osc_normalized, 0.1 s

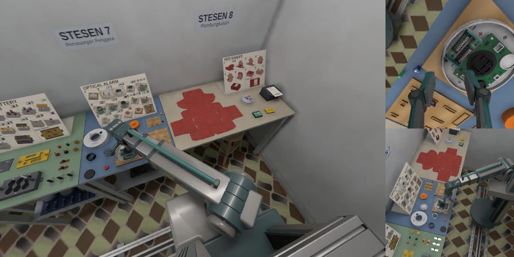R 517 350 71, 0 0 -100, 76 65 0, 44. Base. Camera 24 144 830, 55 -21 -81, -35 -94 0

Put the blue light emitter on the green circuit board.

[-0.034, -0.049, -0.003, 0.001, -0.001, -0.247, 0.64, 0.000, 0.000, 0.000]
